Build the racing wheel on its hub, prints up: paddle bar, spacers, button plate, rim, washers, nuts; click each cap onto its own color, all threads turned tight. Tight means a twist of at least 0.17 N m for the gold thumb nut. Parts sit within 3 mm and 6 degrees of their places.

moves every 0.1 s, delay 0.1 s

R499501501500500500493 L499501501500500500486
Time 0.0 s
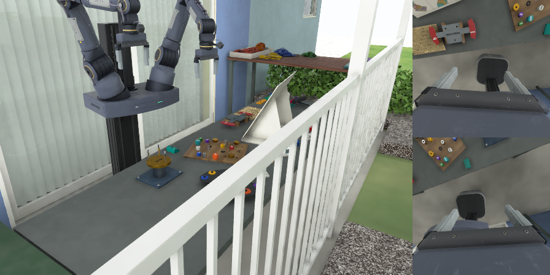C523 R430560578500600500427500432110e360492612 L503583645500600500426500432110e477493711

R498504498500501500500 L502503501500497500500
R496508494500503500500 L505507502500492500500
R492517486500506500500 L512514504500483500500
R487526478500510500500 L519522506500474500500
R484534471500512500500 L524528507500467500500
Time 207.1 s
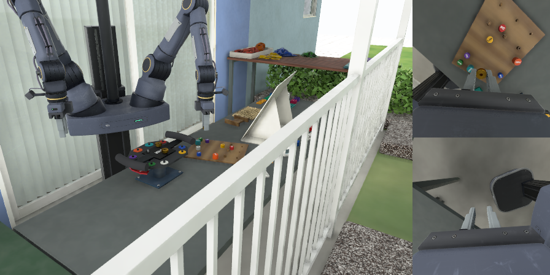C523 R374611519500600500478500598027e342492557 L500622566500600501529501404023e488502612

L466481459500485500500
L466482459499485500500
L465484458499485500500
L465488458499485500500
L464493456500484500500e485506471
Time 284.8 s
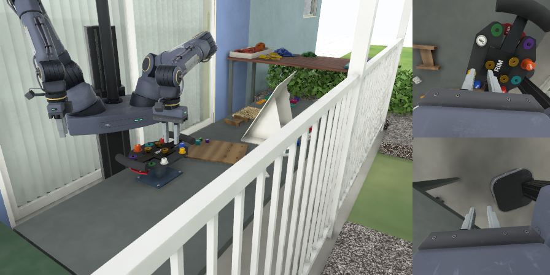C523 R373611519500600500478500598027e342492557 L477612514500600500406500535032e504537583

L517503559e522480548
L517504560e519481550
L516505559e515482550
L516508556e510484547
L516513555e507486546
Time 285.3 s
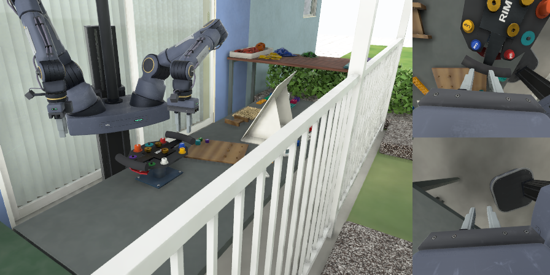C523 R374611519500600500478500598027e342492556 L484614541500600500406500535032e513527608

L515519553e505491542
L515525553e504494540
L515529552e503496536
L514529549e502498533
L512529544e502501528
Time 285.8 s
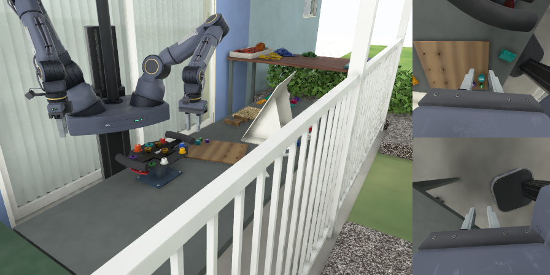C523 R374611519500600500478500598027e342492556 L492626568500600500406500535032e515525628

L509527535e503504520
L505521523
L502514512
L501507504
hold
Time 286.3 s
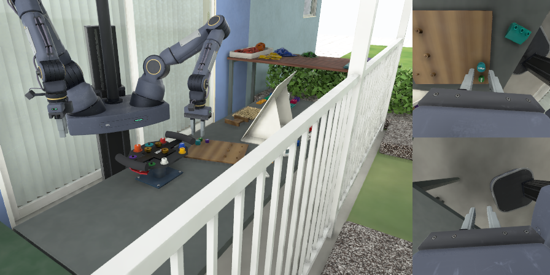C523 R374611519500600500478500598027e342492556 L495635578500600500406500535032e516527634

hold
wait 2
L499506501
L499513501
L498520500
L499522500
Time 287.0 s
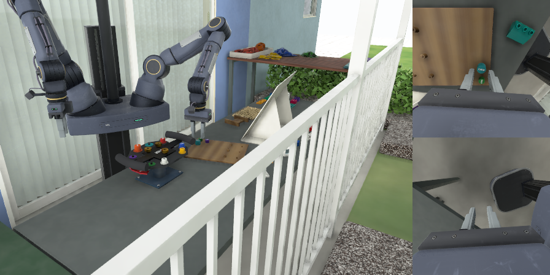C523 R374611519500600500478500598027e342492556 L494640578500600500406500535032e518530632

L499517500
L499510500
L499504500
hold
hold
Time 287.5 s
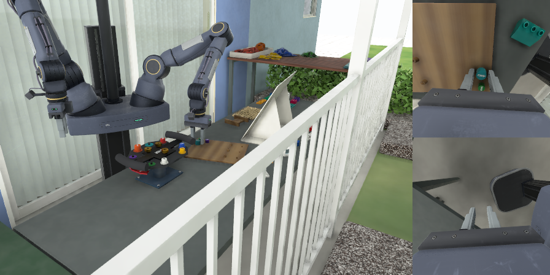C523 R374611519500600500478500598027e342492556 L494644578500600500406500535032e520534629

L499501501500500499468
hold
hold
hold
hold
hold
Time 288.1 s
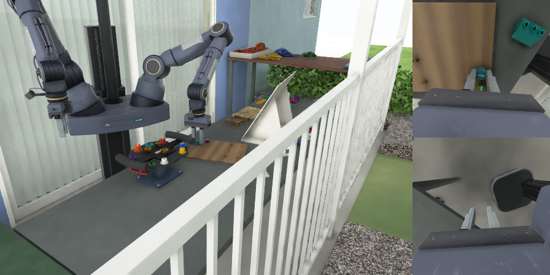C523 R374611519500600500478500598027e342492556 L494644578500600500406500535022e520534629

L500498501
L500492501
L499482499e493486509
L497471497
L491465491
L483464482
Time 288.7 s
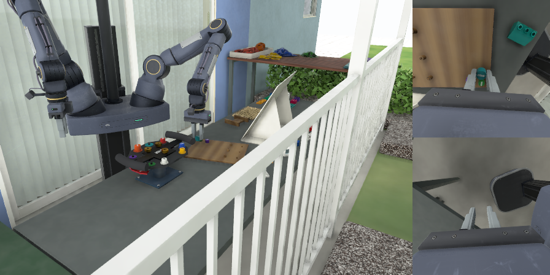C523 R374611519500600500478500598027e342492556 L494635577501600500406501535022e515526632

L476468473
L471471467e494493476
L468473463e495498470
L467475462e494499467
L466476460e492500463
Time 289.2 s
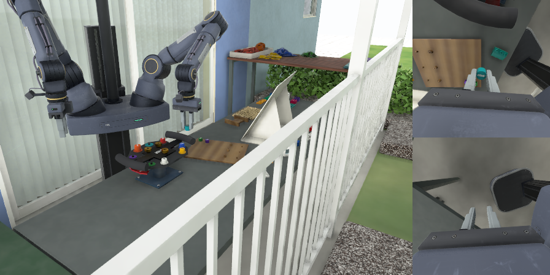C523 R374611519500600500478500598027e342492556 L479618559501600500406501535022e512522619

L465480460
L465486459
L464493458
L463497457e485513452
L463499457e481515452
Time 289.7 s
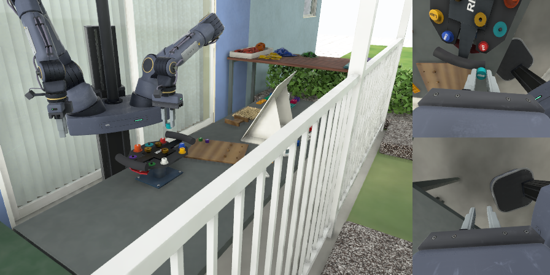C523 R373611519500600500478500598027e342492557 L462611538501600501406500535022e505526596

L465501460e479514457
L471504466e480512464
L480506476
L489507487
L496506496
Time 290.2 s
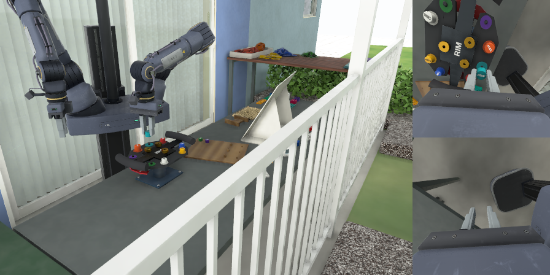C523 R373611519500600500478500598027e342492556 L449613522501600501406500535022e497532579

hold
hold
L500501501
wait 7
L501503504
L502506507
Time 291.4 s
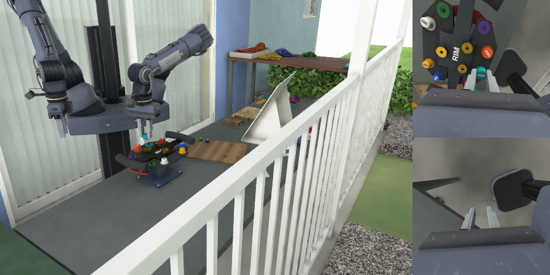C523 R373611519500600500478500598027e342492556 L449614522501600500406500535022e497532578

L504510509
L504512509
L503512507
L501511504
L500508501
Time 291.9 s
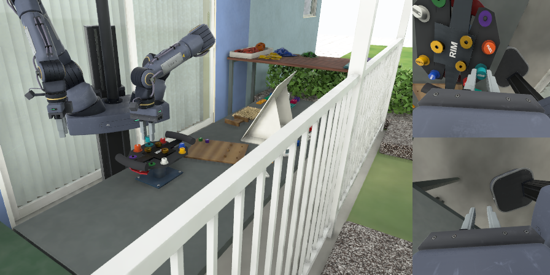C523 R373611519500600500478500598027e342492556 L450619525501600500406500535022e499533579

L500506501
L500503501
hold
hold
hold
L500503501
